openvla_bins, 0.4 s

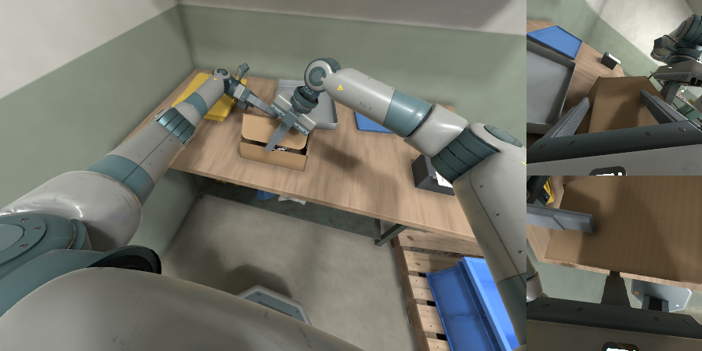R 22 -93 655, -46 56 69, 79 61 4, 0. L 56 -219 744, 84 54 -9, -21 16 -96, 120. Base. Camera 582, 0 -60 -80

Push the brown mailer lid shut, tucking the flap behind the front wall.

130 124 136 157 138 119 1 127 131 128 142 131 126 239 128 128 128
